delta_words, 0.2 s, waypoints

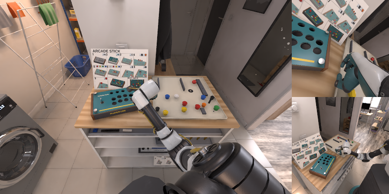R 22 539 523, 0 100 0, 12 0 99, 11, tips 17 28 106, 18 66 107, 6 43 74, -10 40 66, -22 39 60. Base. Head -38 42. Camera 611, 1 69 73, 100 -2 0

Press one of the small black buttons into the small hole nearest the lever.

R away 1 open 1t500501500i500500500m500500500r500500500l501500499 B512510454
